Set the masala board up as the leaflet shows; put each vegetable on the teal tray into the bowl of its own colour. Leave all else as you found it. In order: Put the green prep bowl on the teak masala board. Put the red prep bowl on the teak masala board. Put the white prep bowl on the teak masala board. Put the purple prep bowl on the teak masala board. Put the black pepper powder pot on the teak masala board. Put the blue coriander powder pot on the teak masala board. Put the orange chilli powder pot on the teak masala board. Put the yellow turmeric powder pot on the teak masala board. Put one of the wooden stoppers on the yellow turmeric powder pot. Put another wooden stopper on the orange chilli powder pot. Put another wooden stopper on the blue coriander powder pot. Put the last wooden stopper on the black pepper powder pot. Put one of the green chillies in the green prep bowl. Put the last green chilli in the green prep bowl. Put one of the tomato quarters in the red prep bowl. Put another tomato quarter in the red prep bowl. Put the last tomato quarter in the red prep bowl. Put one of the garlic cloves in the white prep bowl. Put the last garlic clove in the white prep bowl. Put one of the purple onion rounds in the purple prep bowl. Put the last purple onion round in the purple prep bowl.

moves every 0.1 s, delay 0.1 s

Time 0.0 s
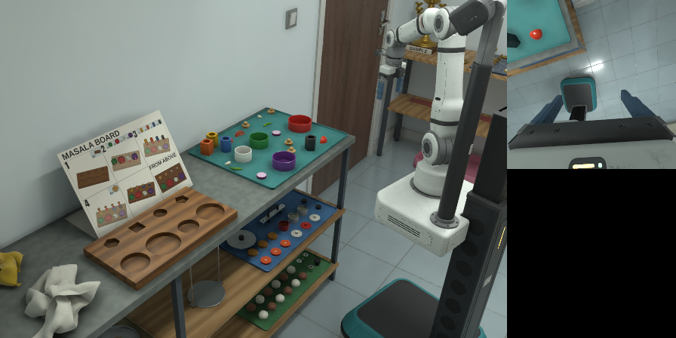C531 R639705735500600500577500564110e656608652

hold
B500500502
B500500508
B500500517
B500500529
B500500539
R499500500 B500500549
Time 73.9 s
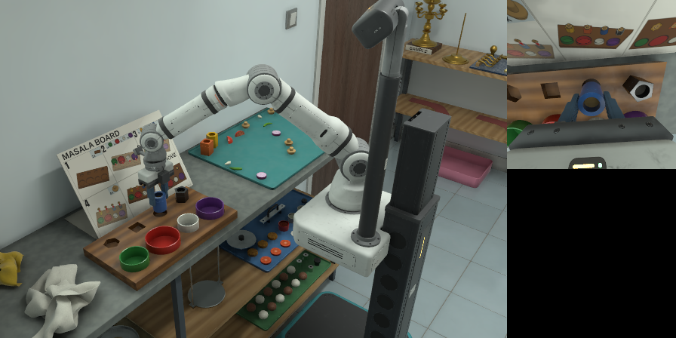C531 R424741596500600500562500579045e507640602

hold
hold
hold
R500500500
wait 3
R500500500
R500502500
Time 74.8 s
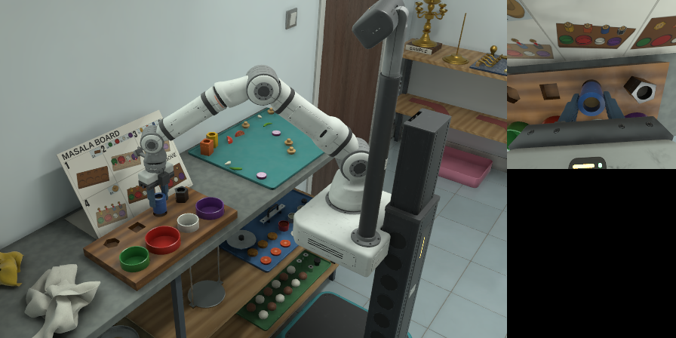C531 R424742596499600500562500579045e507640602

R500503500
R500504500
R500504500
R500504500
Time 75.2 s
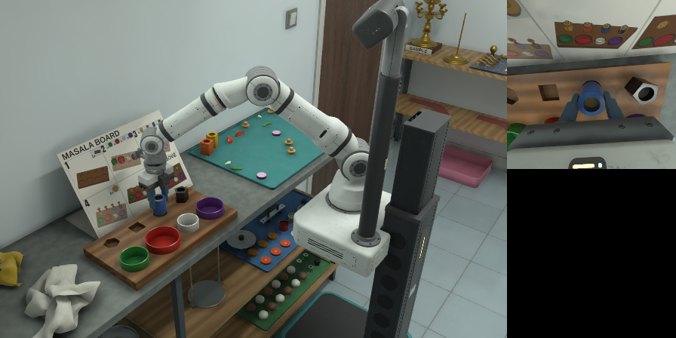C531 R424743596500600500562500579045e506641602

R500504500
R500504500
R500504500
R500504500
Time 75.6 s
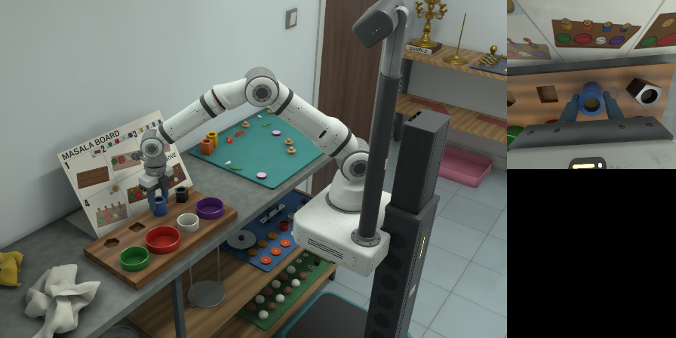C531 R424745596499600500562500579045e506642602

R500505500
R501505500
R501505500
R500504500
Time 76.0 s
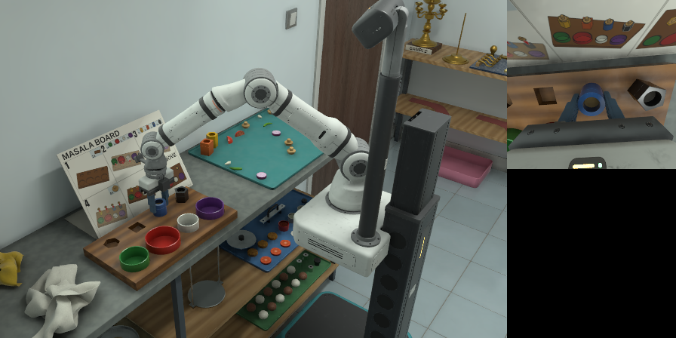C531 R424748596500600500562500579045e505643602

R500503500
R500502500
hold
hold
R500501500500500500514
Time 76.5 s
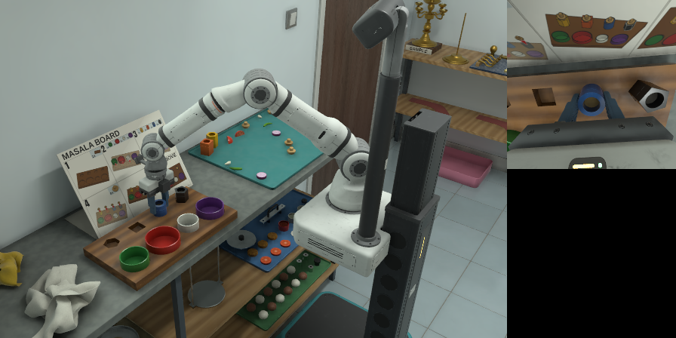C531 R424748596499600500562500579045e504643602

hold
hold
hold
hold
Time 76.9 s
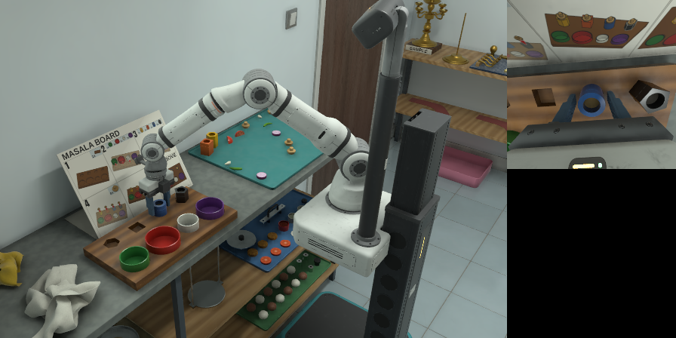C531 R423749596499600500562500579059e504643602

hold
R500494500
R501488500
R501482500
R501480501500500500497
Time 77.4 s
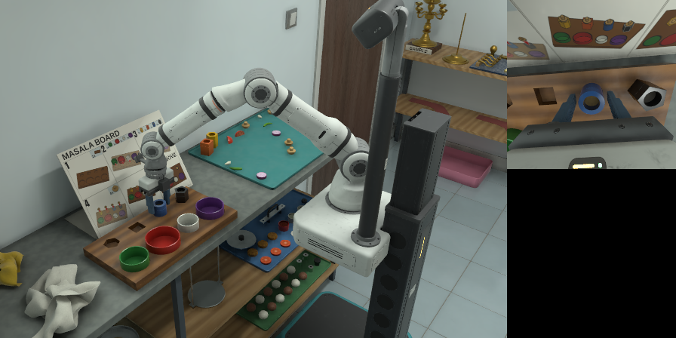C531 R424746596499600500562500579059e505642602

R506477507500502500500
R514476516500505500500
R526479530500510500500
R535486541500514499500
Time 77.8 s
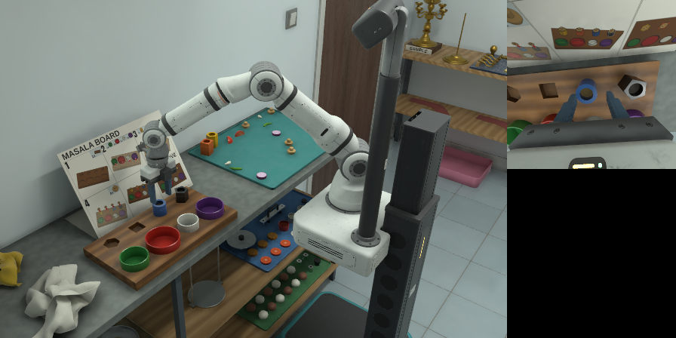C531 R426737599499600500564501576056e510636604

R540492549500517499500
R539496552500520500500
R534498556500522500500
R527498559500523499500
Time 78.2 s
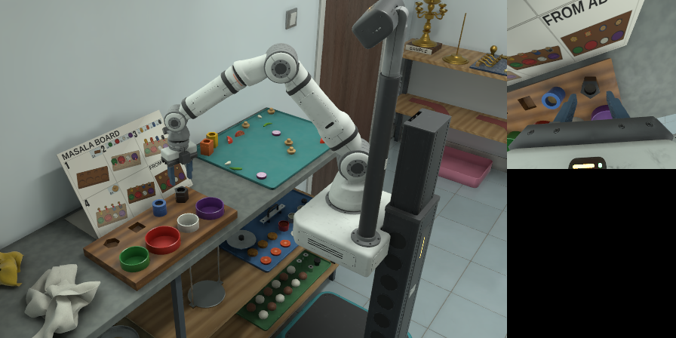C531 R442733619499600500581501558056e522626613

R520498562500524499500
R516498564501525499500
R512498566501526500500
R507499566500526500500
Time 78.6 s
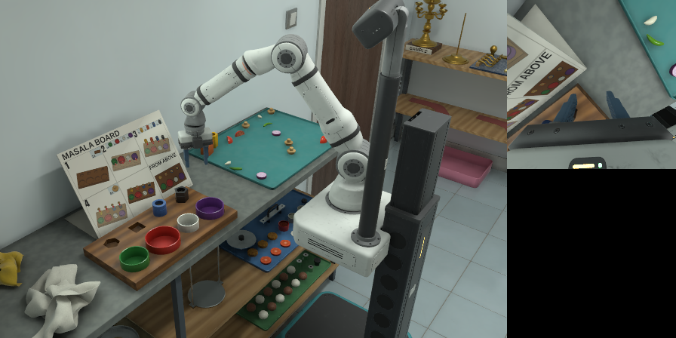C531 R452732645500600500596500527056e527623623

R504499566500525499500
R501498566501523499500
R501499566501522500500
R501501565501521500500
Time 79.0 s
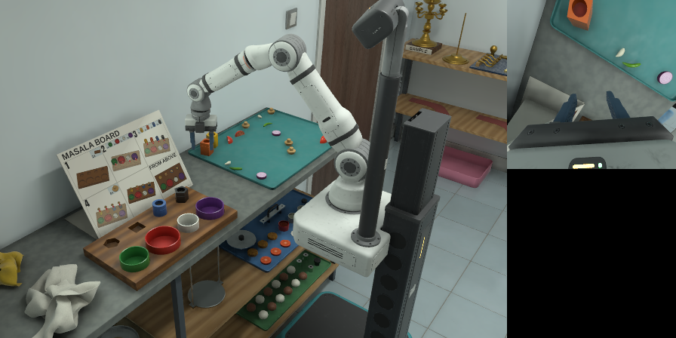C531 R454732673500600499600500490056e526628636

R500504564500518500500
R499507560500515500500
R500512548501510500500
R501516534501506500500
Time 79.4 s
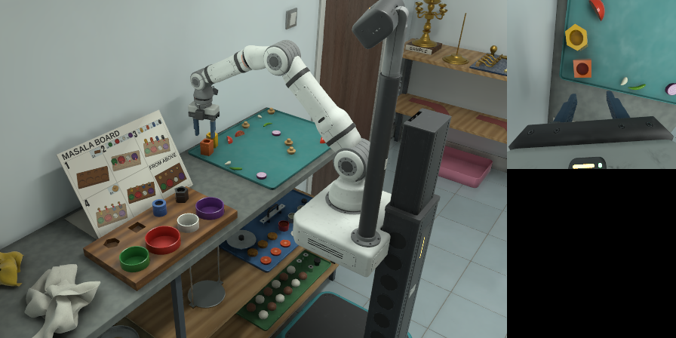C531 R454733700500600499593499463056e523637651

R500514517
R500510506
R500505500
hold
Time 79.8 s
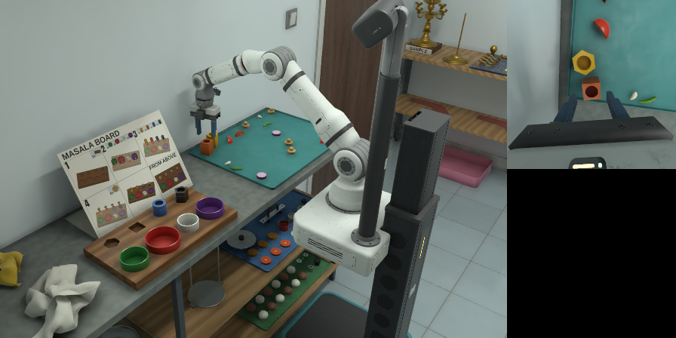C531 R454739710500600499591499458056e521643657

hold
hold
hold
hold
R500509499
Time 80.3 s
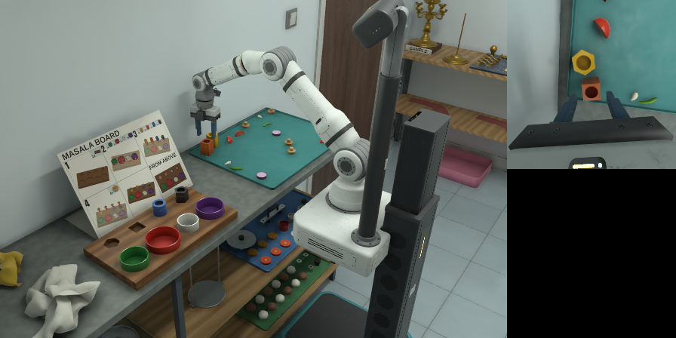C531 R454740709500600500591500459056e521643656

R500518499501501501500
R500523500
R500521500
R500517500
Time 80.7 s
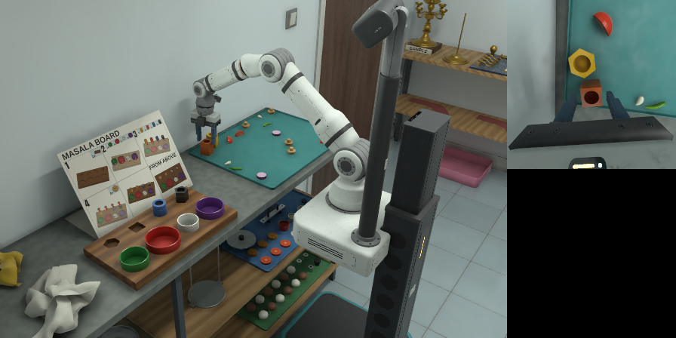C531 R454747709499600500591501458056e520645657

R500512500
R500506500
hold
hold
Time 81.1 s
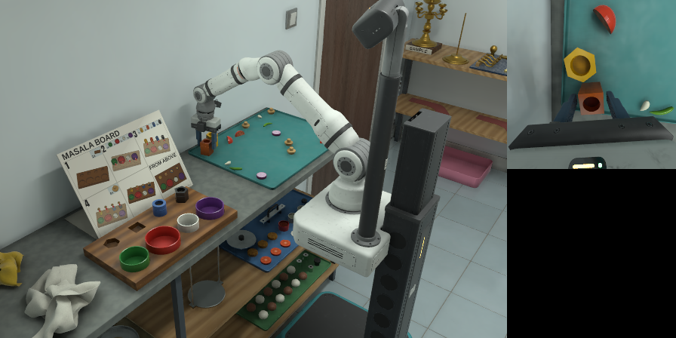C531 R454751709499600501591501458056e519647658

R500499500500500500475
hold
hold
hold
hold
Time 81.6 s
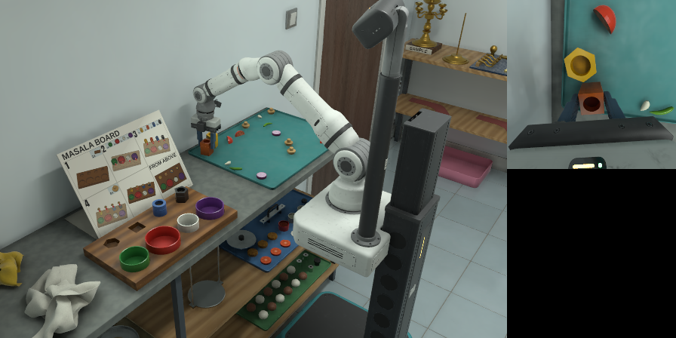C531 R454751709499600500591501458041e519647658

hold
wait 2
R500494499
R500487499
R501478496500498500500
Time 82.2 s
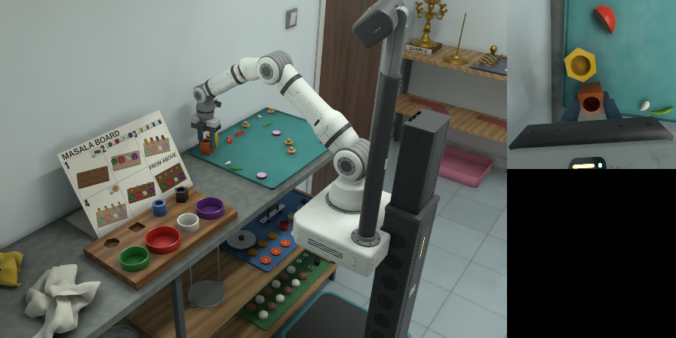C531 R454751709500600500591501458040e519647658

R501473489500496500500
R502470472500493500500
R503470454500490500500
R503477441500488500500
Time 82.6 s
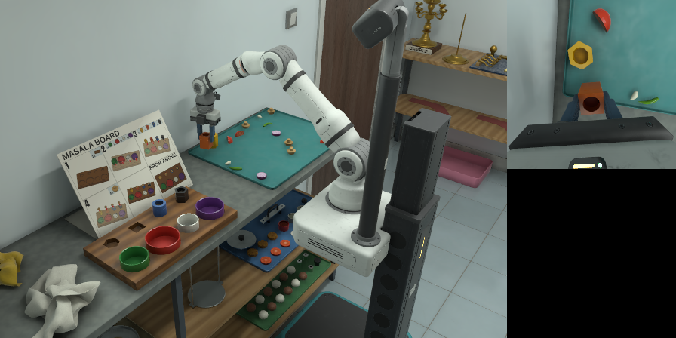C531 R454740704499600500593501463040e522640653

R503485435499486499500
R500491433499484499500
R496492433499482500500
R490493433500481500500
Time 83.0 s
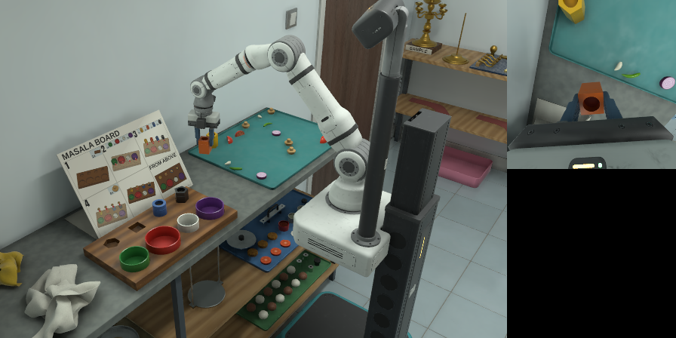C531 R455733677500600500599500483040e527628638

R484494434500480500500
R479494435499480500500
R475493437499480500500
R472492438499479500500
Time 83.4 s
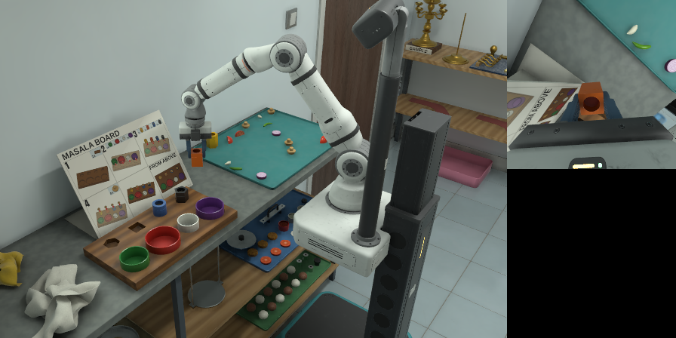C531 R449730649499600501599501512040e526624625

R470493439499479500500
R468494440500480500500
R466494441500480500500
R465494442499481500500
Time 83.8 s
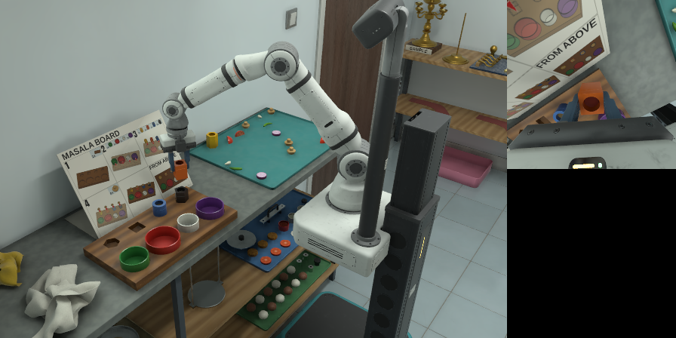C531 R436727623500600500591500541040e520628614

R465495442499482500500
R465499442500483501500
R465504442500484501500
R466514446499486500500
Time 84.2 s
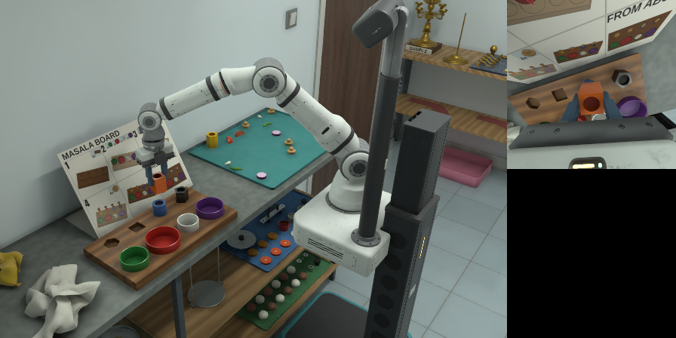C531 R421725598500600500577500564040e510637603

R470524452499488500500
R479532467500491501500
R489532482500495501500
R496523494499498501500
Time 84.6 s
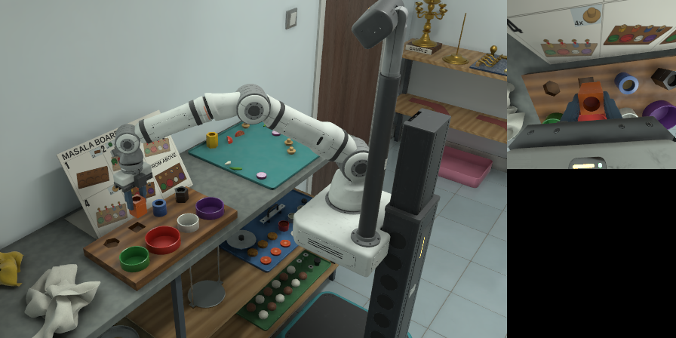C531 R409735578500600500564500577040e498653593

R498514498
R500506500
hold
hold
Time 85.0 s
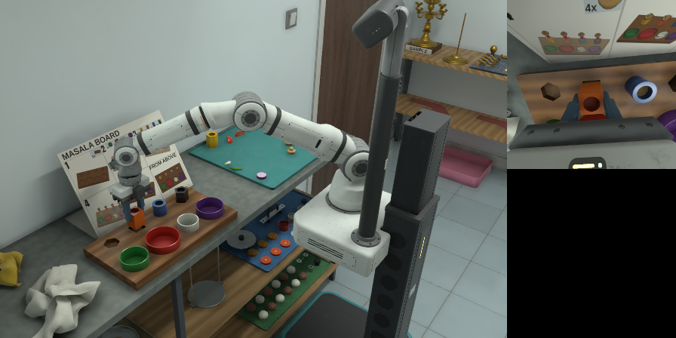C531 R408742576500600499563501578040e496657592

hold
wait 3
R500501500
R500503500
R501505500
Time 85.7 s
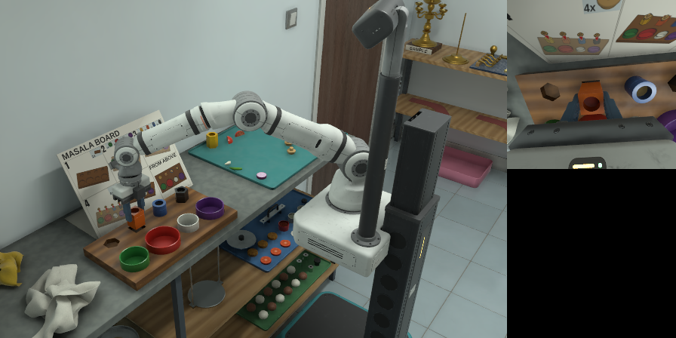C531 R408742577500600499563501578040e496657593

R501505500
R500504500
R500504500
R500504500
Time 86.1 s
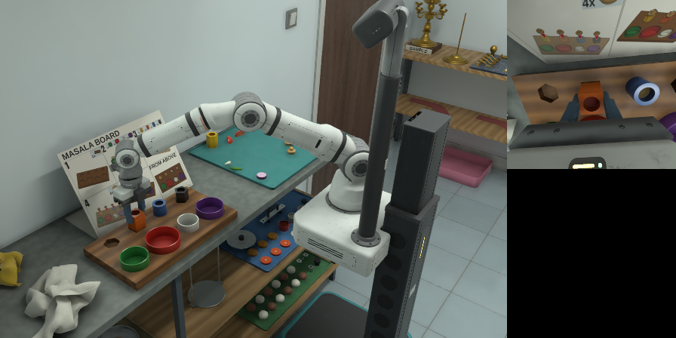C531 R408744577500600499563501578040e496657592

R500505500
R500505500
R500505500
R500504500
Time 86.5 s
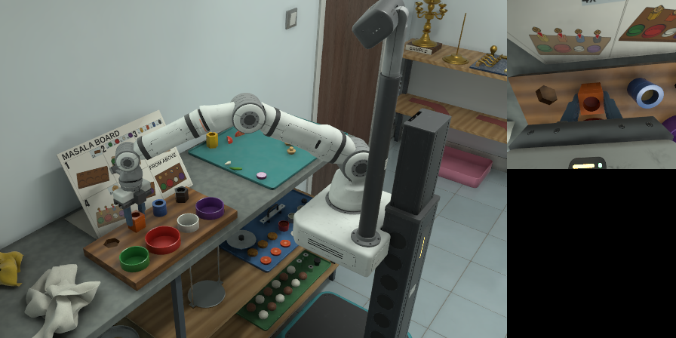C531 R408746577500600499563501578040e496658592

R501504500
R501504500
hold
R500500500
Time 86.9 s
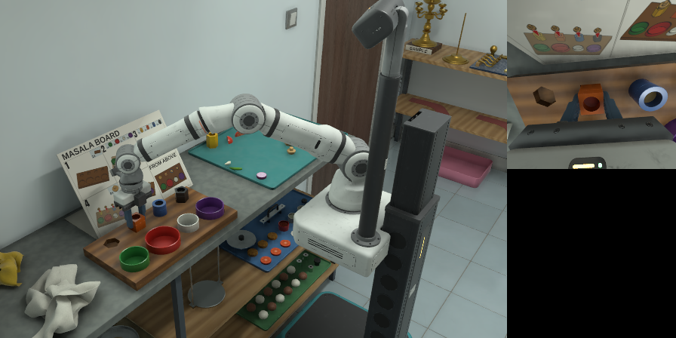C531 R408748577499600499563501578040e495659592

hold
hold
R500500500500500500514
hold
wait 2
